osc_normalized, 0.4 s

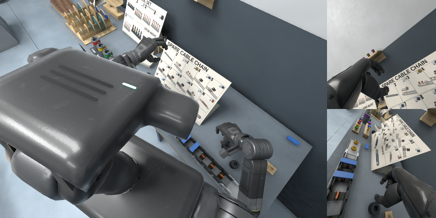R 324 -198 109, 2 2 -100, 70 71 3, 20, tips 15 22 124, 15 71 126, 6 43 74, -10 40 66, -21 39 60. L 469 200 337, 68 -19 -71, -68 18 -71, 41, tips 15 -19 124, 24 -75 125, 6 -74 125, -10 -40 66, -22 -39 59. Base. Camera 14 -88 817, 39 26 -88, 49 -87 -3

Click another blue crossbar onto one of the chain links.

[0.354, -0.441, 0.020, 0.010, -0.002, -0.366, 0.59, 0.000, 0.000, 0.000, 0.000, 0.000, 0.000, 0.000, 0.000, 0.000, 0.000, 0.000, 0.000, 0.000, 0.000, 0.000, 0.000, 0.000, 0.000, 0.000, 0.000, 0.000, 0.15, 0.000, 0.000, 0.000, 0.000, 0.000, 0.000, 0.000, 0.000, 0.000, 0.000, 0.000, 0.000, 0.000, 0.000, 0.000, 0.000, 0.000, 0.000]
